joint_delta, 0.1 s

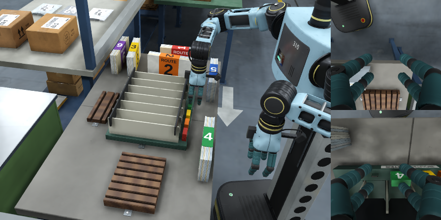R joints 65 47 -79 119 71 -91 -5, 392 -142 53, 0 0 -100, 26 97 0, 43, tips 19 -30 131, 19 29 131, -19 30 131, -19 -30 131. L joints 75 100 -67 138 -82 94 114, 309 343 182, 0 0 -100, 25 97 0, 43, tips 19 30 131, 19 -30 131, -19 -29 131, -19 30 132. Torso joints 735. Base. Camera 625 881 811, -8 -78 -62, -100 8 2

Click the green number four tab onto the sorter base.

R486498490488482515493501t500500500i500500500m500500500r500500500 L500496500498499502502501t500500500i500499500m500500500r500500500 B500500500
